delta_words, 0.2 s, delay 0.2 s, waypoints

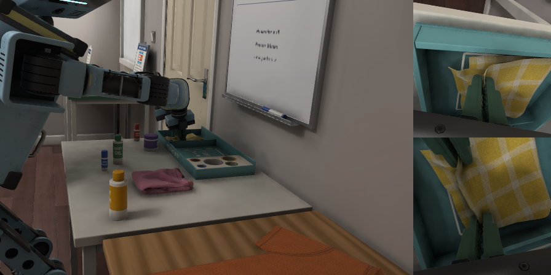R -72 438 1537, 13 94 30, 90 -24 36, 5. L -111 435 1614, 35 92 -19, 89 -27 36, 4. Base. Camera 1248, 2 26 96, 100 -7 0

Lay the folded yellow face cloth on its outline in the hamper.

R left 4 down 1 away 2 tipnear 1 tipleft 3 open 8 L left 4 away 1 tipnear 1 tipleft 3 open 9 B500500500
